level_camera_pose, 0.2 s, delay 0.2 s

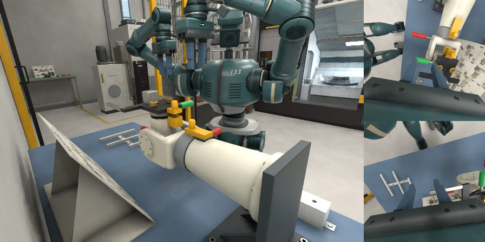R -72 56 833, 0 100 1, 65 0 -76, 44. L 43 23 601, -1 100 0, -75 -1 -66, 34. Base. Camera 417, -1 32 95, 100 4 0
R482514458500600501565500424044 L511506400499600500425499434034 B500500500

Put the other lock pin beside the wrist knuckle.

L514504404500600500425500434034
